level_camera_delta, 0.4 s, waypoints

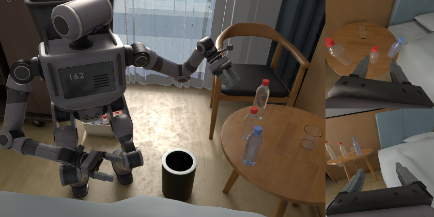R -171 865 748, 96 4 -26, -26 0 -96, 88. L 325 658 1073, 60 61 -52, -66 0 -76, 58. Camera 1533, 1 60 80, 100 -2 0

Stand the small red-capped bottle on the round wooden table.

done
